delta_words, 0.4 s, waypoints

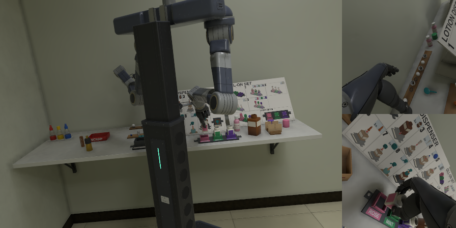R 141 438 1444, 24 97 0, 5 -1 100, 31, tips 15 23 124, 24 68 126, 7 69 125, -10 42 56, -22 41 51. L -263 305 1781, 0 100 0, -59 0 -81, 96, tips 15 12 123, 21 -106 124, 4 -106 125, -13 -107 122, -28 -104 102. Base. Camera 532, -3 24 97, 99 12 0

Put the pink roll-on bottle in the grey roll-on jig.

R left 7 down 15 near 3 tipaway 0 close 15t502519495i499490497m500491497r500500500l501499501 L right 0
